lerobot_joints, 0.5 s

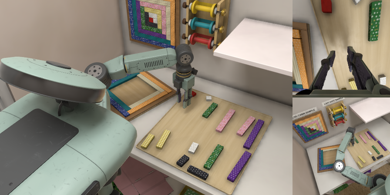R joints -47 109 81 97 70 97 -40, 725 -37 65, 0 0 -100, -21 -98 0, 34. Torso joints 495. Base. Camera -198 -526 939, 62 47 -63, 56 -82 -6
{"j1.pos": -47.3, "j2.pos": 109.1, "j3.pos": 80.5, "j4.pos": 96.8, "j5.pos": 69.8, "j6.pos": 96.7, "j7.pos": -40.4, "grip.pos": 28, "t1.pos": 495.2, "forward.pos": 0.0, "left.pos": 0.0, "turn_left.pos": 0.0}

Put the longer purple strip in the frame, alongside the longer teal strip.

{"j1.pos": -26.6, "j2.pos": 110.3, "j3.pos": 86.5, "j4.pos": 87.4, "j5.pos": 70.0, "j6.pos": 94.0, "j7.pos": -55.4, "grip.pos": 28, "t1.pos": 495.2, "forward.pos": -0.1, "left.pos": 0.0, "turn_left.pos": 0.0}
